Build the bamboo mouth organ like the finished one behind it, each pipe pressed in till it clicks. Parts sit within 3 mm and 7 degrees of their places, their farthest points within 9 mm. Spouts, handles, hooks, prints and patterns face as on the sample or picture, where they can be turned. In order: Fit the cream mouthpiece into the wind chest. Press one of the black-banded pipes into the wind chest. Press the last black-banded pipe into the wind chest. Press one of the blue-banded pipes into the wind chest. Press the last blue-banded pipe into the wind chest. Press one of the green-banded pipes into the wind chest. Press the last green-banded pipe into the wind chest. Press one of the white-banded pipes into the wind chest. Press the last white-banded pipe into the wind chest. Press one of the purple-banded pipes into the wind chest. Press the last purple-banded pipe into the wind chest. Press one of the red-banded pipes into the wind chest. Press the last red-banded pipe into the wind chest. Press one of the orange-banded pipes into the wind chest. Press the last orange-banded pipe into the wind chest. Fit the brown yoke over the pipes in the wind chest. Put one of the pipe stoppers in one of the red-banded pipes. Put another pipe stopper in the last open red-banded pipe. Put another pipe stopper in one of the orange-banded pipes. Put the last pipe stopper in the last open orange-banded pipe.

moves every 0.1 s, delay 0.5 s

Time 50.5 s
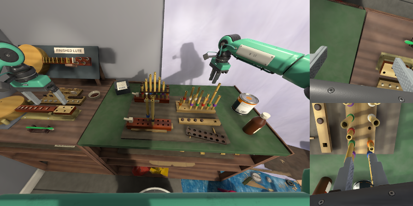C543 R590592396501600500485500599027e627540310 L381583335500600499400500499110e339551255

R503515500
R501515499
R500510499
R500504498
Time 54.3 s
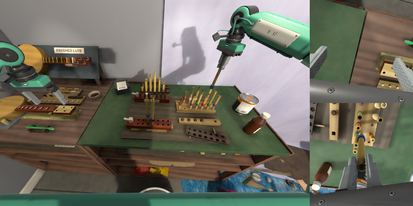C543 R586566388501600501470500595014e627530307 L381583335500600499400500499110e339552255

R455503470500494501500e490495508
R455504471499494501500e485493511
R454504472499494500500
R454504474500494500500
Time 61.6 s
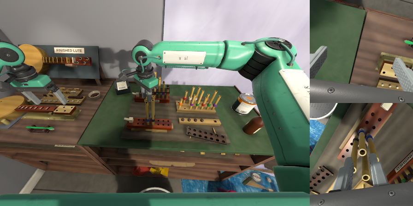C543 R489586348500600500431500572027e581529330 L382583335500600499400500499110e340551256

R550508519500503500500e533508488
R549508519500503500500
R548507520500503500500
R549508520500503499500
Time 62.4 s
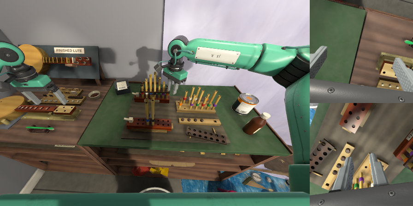C543 R523587364500600500437500577027e607533322 L382583335500600499400500499110e339552255

R548508520501503500500
R546510518500503499500
R542512517500502499500
R534514513
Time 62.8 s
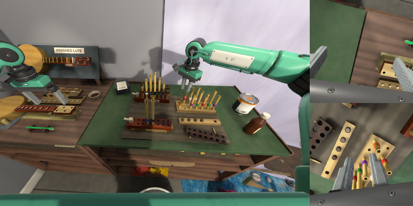C543 R544591373500600500440500580027e618538316 L382583335500600499400500499110e339552255

R525515509
R515516505
R506517501
R501516500
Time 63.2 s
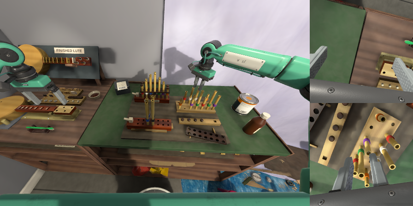C543 R564595382500600500444500583027e625541311 L381583335500600499400500499110e339552255

R500513499
R500508499
hold
hold
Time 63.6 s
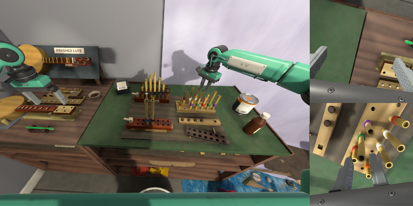C543 R575602387501600500444501583027e628545310 L381583335500600499400500499110e339552255

hold
hold
hold
R500499498
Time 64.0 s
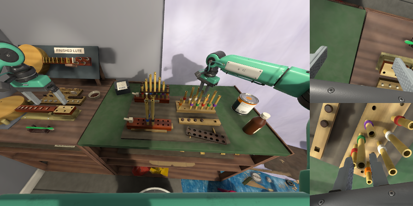C543 R575608387501600500444501583027e628547310 L381583335500600499400500499110e339552255

hold
hold
hold
R500499499500501500473
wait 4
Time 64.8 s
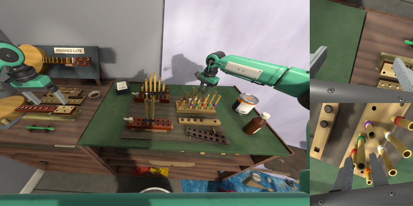C543 R575608387501600500444501583027e628547310 L381583335500600499400500499110e339552255

hold
R501495499
R501487499e498491500
R500480497e498489500
R497476493
R492476487
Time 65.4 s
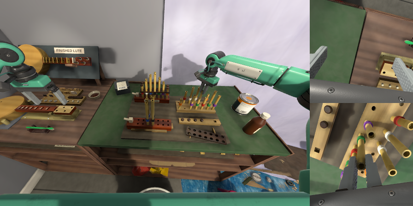C543 R575608387501600500445501583014e628547310 L381583335500600499400500499110e339552255

R485478480
R476482477
R467489478
R458493480
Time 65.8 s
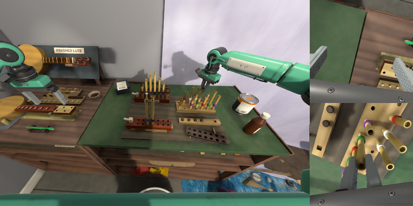C543 R575602387501600500445500583014e628544310 L381583335500600499400500499110e339552255

R453496481e482493514
R452497482e480494515
R452498482e478496516
R452498482e475495517
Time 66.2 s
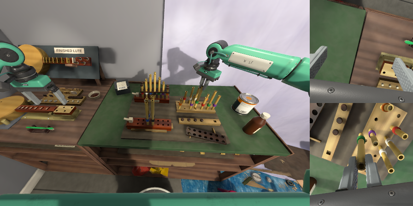C543 R566594379501600500445500584014e629540309 L381583335500600499400500499110e339552256

R453497482e473494517
R453497482e471495517
R452498481e468496517
R454499482e469496515
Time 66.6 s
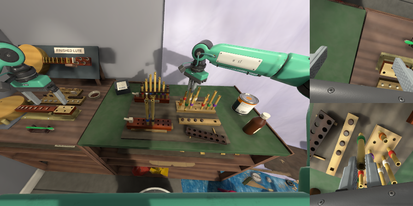C543 R546592371501600500445501584014e622537313 L381583335500600499400500499110e339551255

R458500484e469497514
R464503486
R472507489
R482510492
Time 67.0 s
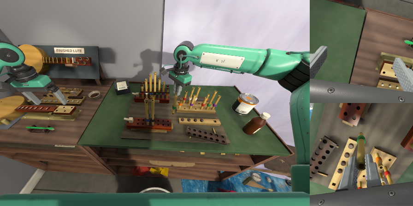C543 R525592363501600500445501584014e610535321 L381583335500600499400500499110e339552255

R492512495
R498509498
R501504499
hold
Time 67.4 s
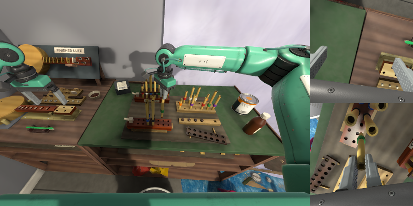C543 R507593357501600500445501583014e597533327 L382583335500600499400500499110e340552256

R501499498
hold
R501499499
R501501499
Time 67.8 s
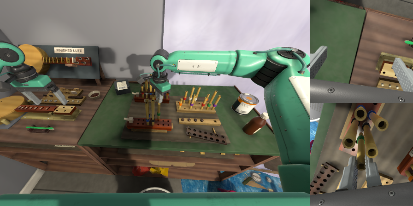C543 R503597355501600500445501584014e593535329 L382583335500600499400500499110e340552255

R501502499
R501503499
R501503499
R501504499
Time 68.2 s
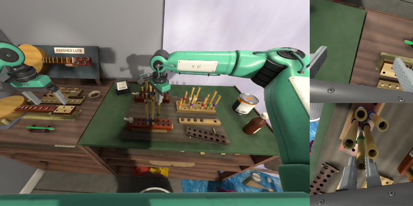C543 R503597355501600500445500583014e593536329 L382583335500600499400500499110e340552255

R501505498
hold
R501501499
hold
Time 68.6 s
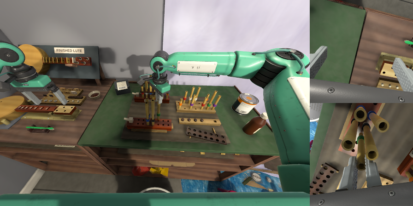C543 R503599355501600500445500583014e593536329 L382583335500600499400500499110e340552255

hold
R501502498
R501505498501500501500
R502509499
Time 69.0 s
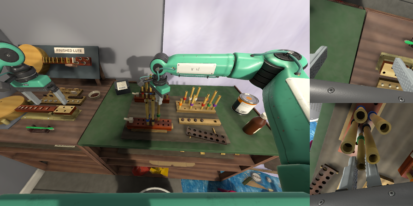C543 R503600355501600500445500583014e592537329 L382583335500600499400500499110e340552255

R502511499
R501513499
R501518499
R501519499
R501518499
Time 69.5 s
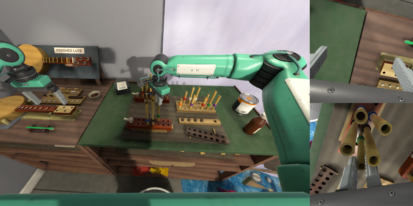C543 R503602355501600500445500583014e593538329 L382583335500600499400500499110e340552256

R501510499
R501503499
R501501499
hold
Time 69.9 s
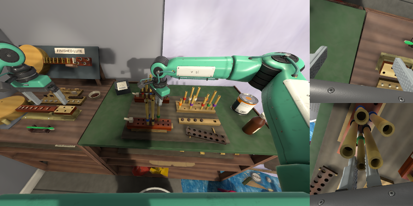C543 R503603356500600501445499584014e593539331 L382583335500600499400500499110e340552257

hold
R501501498
hold
R501501499500500500513
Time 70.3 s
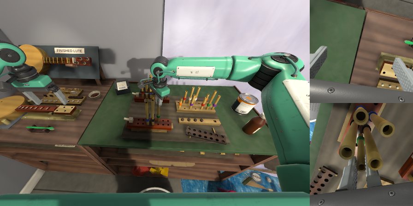C543 R503604356500600501445500584014e593539330 L382583336500600499400500499110e340552256

hold
R501499499
R501497498
R501495498
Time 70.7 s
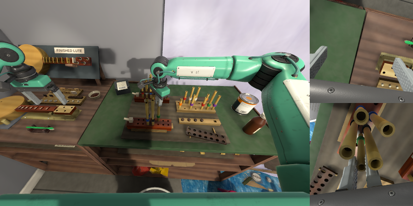C543 R503604355500600501445499584014e593539330 L382583335500600499400500499110e340552256

R501489498e498493499
R502483499e499490498
R506482500e503491497
R512485502500499500500
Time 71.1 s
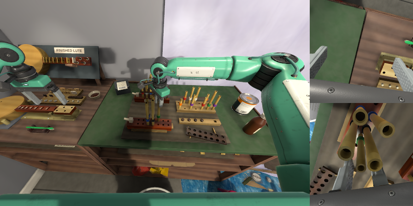C543 R503604355501600501445500584027e593539329 L382583335500600499400500499110e340552255

R523489505500498500500
R534492509500498500500
R544493511500497500500
R549494513500496500500
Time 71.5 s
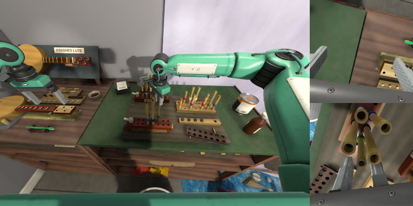C543 R503599355501600501445500584027e593536329 L382583335500600499400500499110e340551256

R549496513500496500500
R546497511500496500500e528503484
R539497509500496500500e522501486
R534498508500497500500
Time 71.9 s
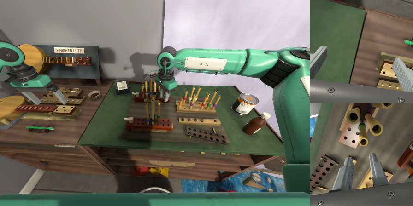C543 R512595358501600501443500582027e600535326 L382583335500600499400500499110e340552256

R533500509500498499500
R537501511500497499500
R543503514500496500500
R548503515500496500500
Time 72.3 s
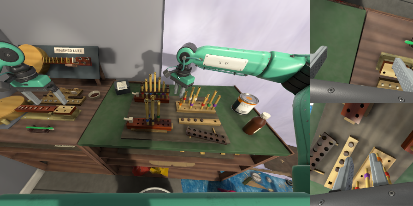C543 R532593364500600501438500579027e614536318 L382583335500600499400500499110e339552255

R551503516500496500500e517505486
R551503516500496500500e515505487
R550504516501496500500e513505488
R549505516501496500500
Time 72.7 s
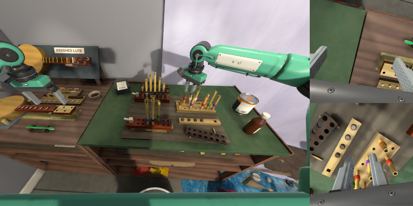C543 R548593369501600500435500576027e623538313 L381583335500600499400500499110e340552255

R546506515500496499500
R542508513500497499500
R534511511500498500500
R525512508500498500500
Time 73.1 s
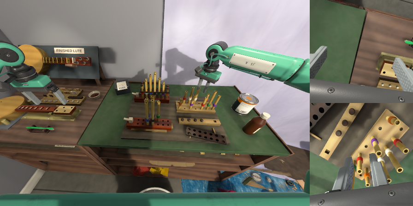C543 R568595376500600500430500571027e631541306 L381583335500600499400500499110e339552255

R514514504
R505516500
R501516499
R500513499
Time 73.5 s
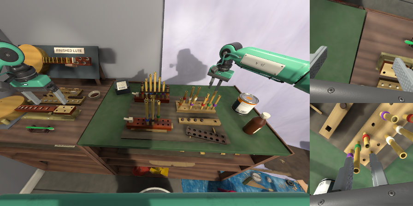C543 R588598384500600500426500567027e635543302 L381583335500600499400500499110e339552256

R500508499
hold
hold
hold
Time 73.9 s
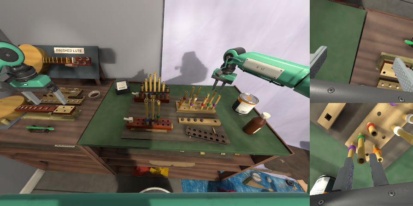C543 R595604386500600500425500566027e636547302 L381583335500600499400500499110e339552255

R500499499501500500473
hold
hold
hold
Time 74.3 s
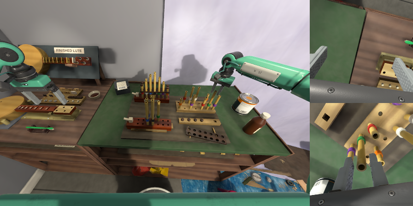C543 R595608386500600500425500566027e636548302 L381583335500600499400500499110e339552255

hold
hold
R500494498
R500486498
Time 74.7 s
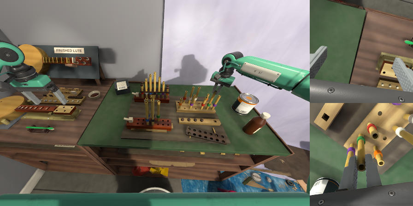C543 R595608386500600501425500566014e637548302 L381583335500600499400500499110e339552256

R500479496500499500500
R498476492500497500500e499489500
R493474486500492500500
R487472478500487500500
R479474473500484500500
R471479472499482500500
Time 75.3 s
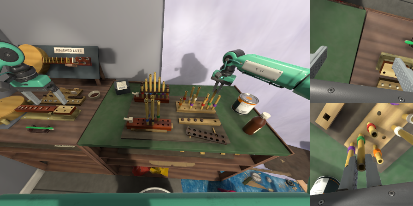C543 R595604386500600501425500566014e637547301 L381583335500600499400500499110e339552255

R465484475499482500500
R462490478500482500500
R459493480500482500500e491492509
R458494481499482500500
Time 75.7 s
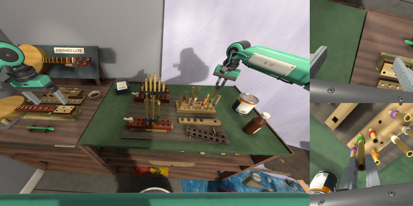C543 R591593379501600501416500554014e638543299 L381583335500600499400500499110e339552255

R459495481500482500500
R459496481500482501500
R459497481500482501500
R459497481500482500500
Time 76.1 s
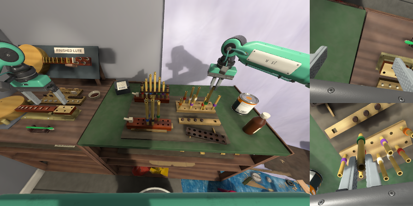C543 R575587369501600501404500529014e638541298 L381583335500600499400500499110e339552256

R458497482500482500500e479493518
R458498482500482500500e478493518
R458499483500482500500e475496520
R458500485500482500500e472498521
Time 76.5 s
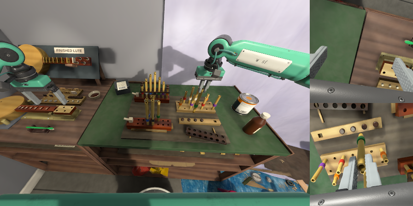C543 R557585361500600501400500502014e633538304 L381583335500600499400500499110e339552256

R457502487500482501500e469498521
R457505490500482501500
R458508493500482500500
R459510495500482500500
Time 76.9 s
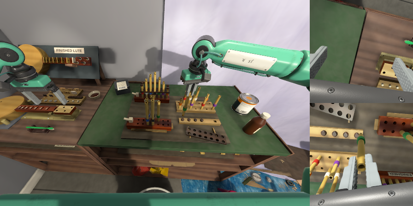C543 R539585353500600501403501475014e624535311 L381583335500600499400500499110e339552256

R464512497500485500500
R472515498500488500500
R482516499500492501500
R492515499
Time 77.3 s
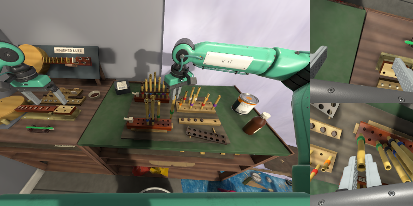C543 R520586348500600501414500449014e611534320 L381583335500600499400500499110e339552256

R498510499e496503502
R501504498
R501500498
R501499499
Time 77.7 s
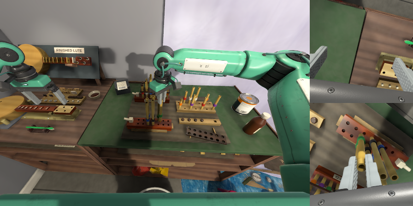C543 R505593347501600500427500432014e597537327 L382583335500600499400500499110e340551256

hold
hold
hold
hold
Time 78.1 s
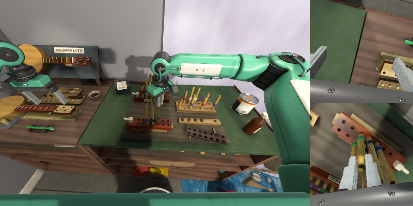C543 R503596347500600500428500431014e595539328 L382583335500600499400500499110e340551256

R502499499
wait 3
R501501498
R501503497
R501504497
R501504498
R501503499
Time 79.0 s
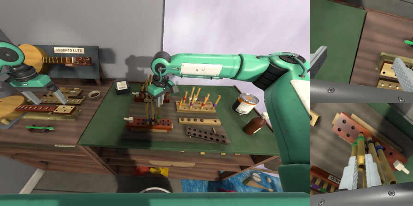C543 R504596347500600500428500431014e595539328 L382583335500600499400500499110e340551256

R501504499
R501504499
R501504499
R501502499
